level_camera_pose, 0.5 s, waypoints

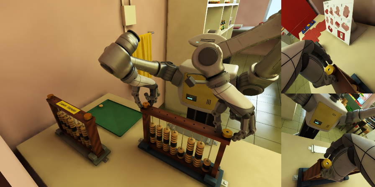R 1 333 503, 0 100 0, 91 0 42, 31, tips 15 27 134, 25 74 135, 7 74 136, -11 44 71. L 245 333 326, 1 100 0, -68 0 73, 31, tips 15 -27 134, 26 -74 135, 7 -75 135, -11 -44 71. Base. Camera 577, -3 49 87, 100 6 0
R500583376500600500591500542031t500500500i500500500m500500500r500500500 L561583332501600500432500573031t500500500i500500500m500500500r500500500 B500500500

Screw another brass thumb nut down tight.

R500584376500600500592500539020t501507500i500493501m500496500 L561584331500600500433500574020t500497500i500506500m500506500
